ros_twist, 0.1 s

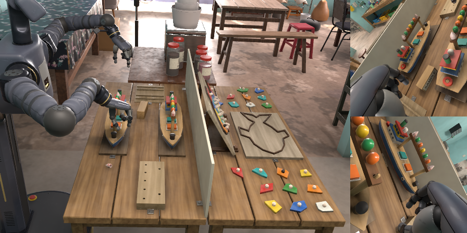R 445 -167 150, 18 -19 -97, 88 46 7, 18, tips 14 24 124, 15 71 126, 6 43 74, -10 41 66, -21 39 60. L 435 312 242, 0 0 -100, -77 64 0, 47, tips 15 -4 124, 15 -89 125, 7 -43 74, -10 -40 66, -21 -39 59. Camera 467 -1463 914, 13 87 -48, 99 -11 6

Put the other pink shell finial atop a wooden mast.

right_twist: {linear: {x: -0.002, y: -0.150, z: -0.060}, angular: {x: -0.29, y: -0.07, z: 0.65}}
right_gripper: {position: 0.018}
right_thumb: {thumb_x: 0.000, thumb_y: 0.000, thumb_z: 0.000}
right_index: {index_x: 0.000, index_y: 0.000, index_z: 0.000}
right_middle: {middle_x: 0.000, middle_y: 0.000, middle_z: 0.000}
right_ring: {ring_x: 0.000, ring_y: 0.000, ring_z: 0.000}
right_little: {little_x: 0.000, little_y: 0.000, little_z: 0.000}
left_twist: {linear: {x: 0.000, y: 0.000, z: 0.000}, angular: {x: 0.00, y: 0.00, z: 0.00}}
left_gripper: {position: 0.046}
left_thumb: {thumb_x: 0.000, thumb_y: 0.000, thumb_z: 0.000}
left_index: {index_x: 0.000, index_y: 0.000, index_z: 0.000}
left_middle: {middle_x: 0.000, middle_y: 0.000, middle_z: 0.000}
left_ring: {ring_x: 0.000, ring_y: 0.000, ring_z: 0.000}
left_little: {little_x: 0.000, little_y: 0.000, little_z: 0.000}
